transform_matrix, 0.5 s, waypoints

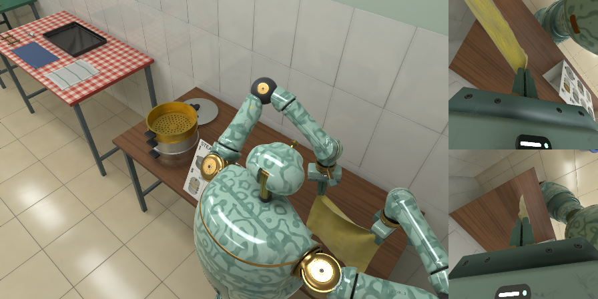R 338 -251 427, 1 -1 -100, -100 0 -1, 2. L 336 1 426, -1 -11 -99, -69 72 -7, 2. Base. Camera -405 -419 1462, 41 56 -72, 80 -59 -1
right matrix: 0.003 -1.000 0.006 0.338 -1.000 -0.003 -0.007 -0.251 0.007 -0.006 -1.000 0.427; gripper: 0.002
left matrix: -0.726 -0.688 -0.011 0.336 -0.683 0.722 -0.113 0.001 0.085 -0.074 -0.994 0.426; gripper: 0.002
base: 0.000 0.000 0.000

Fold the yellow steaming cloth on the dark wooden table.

right matrix: 0.004 -1.000 -0.002 0.339 -1.000 -0.004 -0.002 -0.251 0.002 0.002 -1.000 0.381; gripper: 0.000
left matrix: -0.726 -0.688 -0.009 0.336 -0.683 0.722 -0.112 0.001 0.084 -0.075 -0.994 0.380; gripper: 0.004
